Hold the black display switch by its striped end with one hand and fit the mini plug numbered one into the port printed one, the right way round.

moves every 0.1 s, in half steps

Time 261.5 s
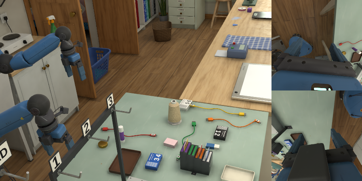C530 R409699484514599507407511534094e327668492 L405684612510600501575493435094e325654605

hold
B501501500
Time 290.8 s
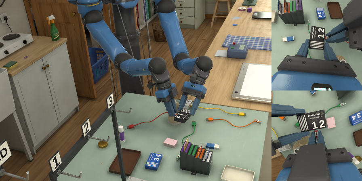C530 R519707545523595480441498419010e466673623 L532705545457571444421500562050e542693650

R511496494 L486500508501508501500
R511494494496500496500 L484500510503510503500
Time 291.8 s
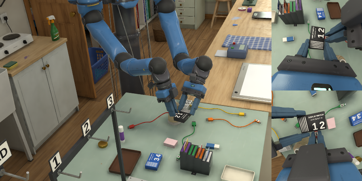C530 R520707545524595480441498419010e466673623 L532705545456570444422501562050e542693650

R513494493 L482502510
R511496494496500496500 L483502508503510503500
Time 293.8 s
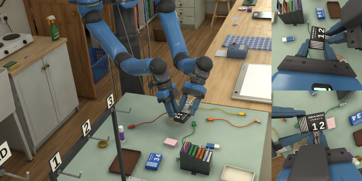C530 R520707545523595480441498420017e466672623 L532705545456571445422500563049e543693650

hold
R499498501
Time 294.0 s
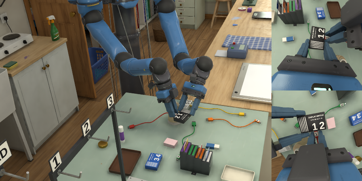C530 R520707545523595480441498420016e466672623 L532705545456571445422500563049e543693650

R496488504
R493476507499500499504
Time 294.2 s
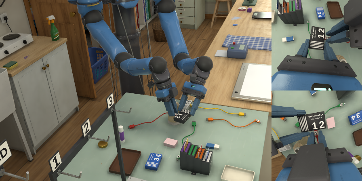C530 R519705545523595480441497420016e466672623 L532705545456571445422500563049e543693650

R486466508496500499500
R476464513493502501518
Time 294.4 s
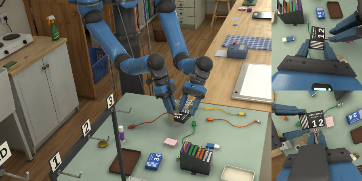C530 R517701546523595478440496420016e465674623 L532705545456571445422500563049e543693650

R460474517486504500500
R449484517480504497527
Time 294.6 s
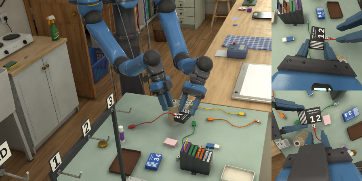C530 R512699548524593471439491421035e464679625 L532705545456571445422500563049e543693650

R449490517482504498500
R456492512483504500504
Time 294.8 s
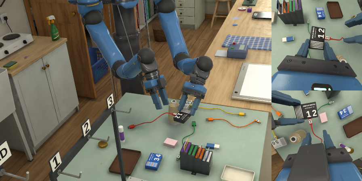C530 R507698550524590464438486423047e460687629 L532705545456571445422500563049e543693650

R469496508486504500500 L500498500
R483498506492502500500
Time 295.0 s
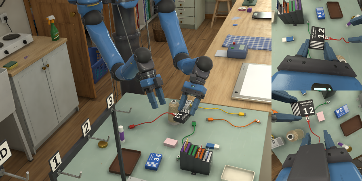C530 R504697550524589460437483424047e458691631 L532705545456571445422500563049e543693650

R491498503
hold
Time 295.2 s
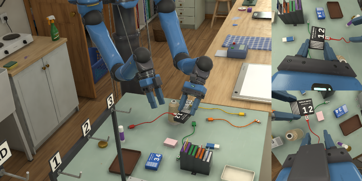C530 R503697551523588459437482425047e458692632 L532705545456571445422500563049e543693650

hold
hold
L514502500500498500500
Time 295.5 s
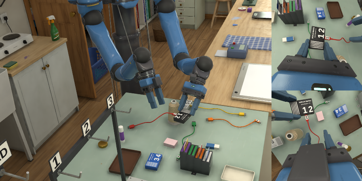C530 R503697551523588459437482425047e458692632 L532705545456571445422500563049e543693650

L533506499500494500500
L555508496500490503500
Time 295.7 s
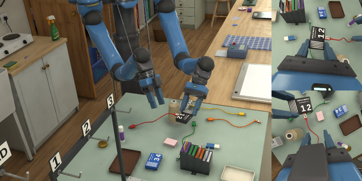C530 R503697551523588459437482425047e458692632 L535706544457571444421500561049e544692650

L574514495500488503500
L585522495500486503500
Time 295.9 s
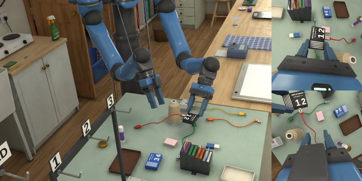C530 R503697551523588459437482425047e458692632 L543708544459571442418499557049e547692650

L589528494500486503500
L583536494500486503500
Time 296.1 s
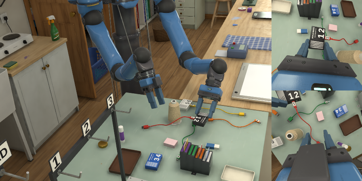C530 R504697551523588459437482425047e458692632 L553711543461570440415498553049e551691651

L574544495499486501500
L564550496499488501500
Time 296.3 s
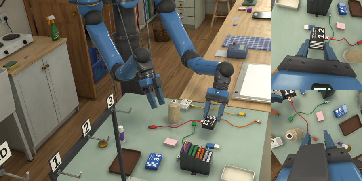C530 R504697551523588459437482425047e458692632 L562716542464570438413497548049e554690652

L554550498499490501500
L541540499500494500500
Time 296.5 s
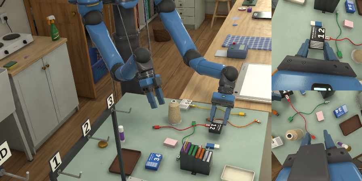C530 R503697551523588459437482425047e458692632 L568722542465569437411497545049e557690652

L525528500500496500500
L513518499
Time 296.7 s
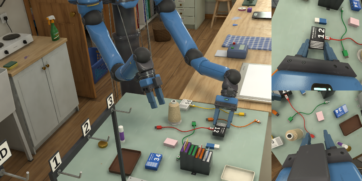C530 R504697551523588459437482425047e458692632 L571725542466569436410497544049e558689652

L504516501
L501514501
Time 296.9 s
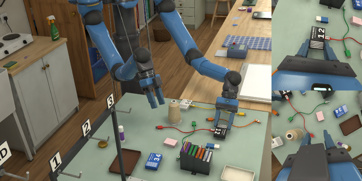C530 R504697551523588459437482425047e458692632 L572727542466569436410496544049e558689652

L500514500
hold
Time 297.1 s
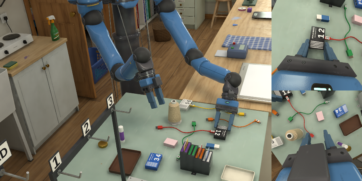C530 R503697551523588459437482425047e458692632 L572729542467569436410497543049e558689652

L499500501
hold
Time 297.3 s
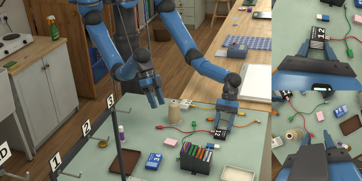C530 R504697551523588459437482425047e458692632 L572729542467569436410497543049e558689652

hold
L499500501501500501514
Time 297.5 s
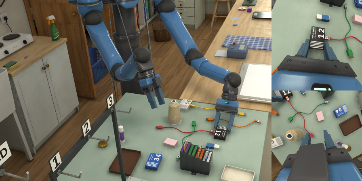C530 R503697551523588459437482425047e458692632 L572729542467569436410497543049e558689652

hold
L500500500500500500500
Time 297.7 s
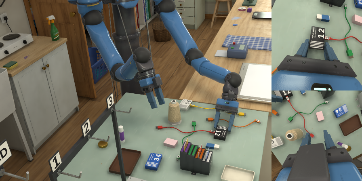C530 R503697551523588459437482425047e458692632 L572729542466569436410496543059e559689652

hold
L500492503
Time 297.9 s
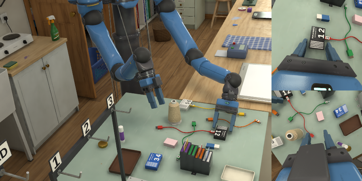C530 R503697551523588459437482425047e458692632 L572729542466569436410496543063e559689652

L503480509
L507466513
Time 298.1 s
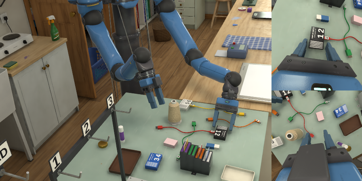C530 R503697551523588459437482425047e458692631 L572727542466569436410496543063e558689653

L510452518
L513442527500500500509
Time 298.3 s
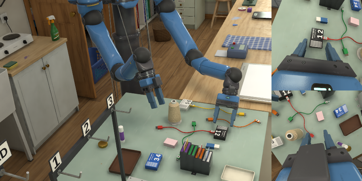C530 R503697551523588459437482425047e458692631 L573722544467569436410496543063e559691654

L515434533
L517432534500500500514
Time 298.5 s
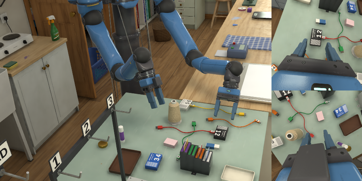C530 R503697551523588459437482425047e458692631 L575715548467569436410497543063e560692655

L514438531
L510452524500500500503
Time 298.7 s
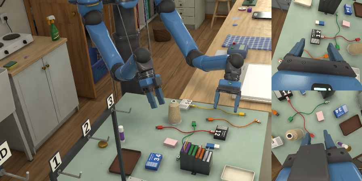C530 R503697551523588459437482425047e458692631 L577708552467569436410497543077e561693656

L507468516
L504482510
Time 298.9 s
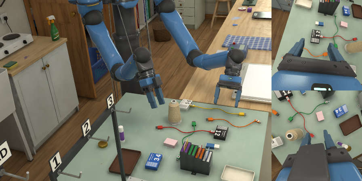C530 R503697551523588459437482425047e458692631 L578704553467569436410497543080e561693657

hold
hold
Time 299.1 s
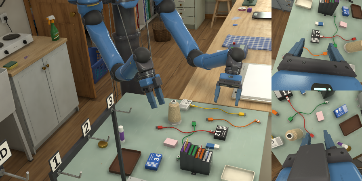C530 R503697551523588459437482425047e458692631 L578703554467569436410497543080e562693657

hold
hold
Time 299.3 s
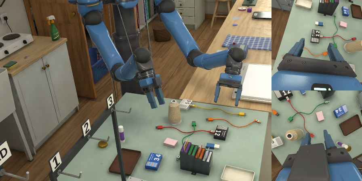C530 R503697551523588459437482425047e458692631 L578704554467569436410497543080e562692657

hold
hold
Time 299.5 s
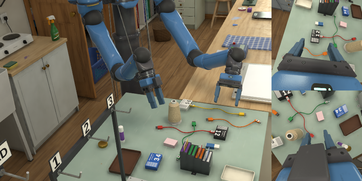C530 R503697551523588459437482425047e458692632 L578704554467569436410497543080e562692657

hold
hold
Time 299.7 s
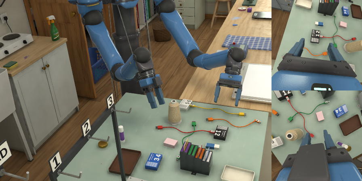C530 R503697551523588459437482425047e458692632 L578704554467569436410497543080e562692657

done
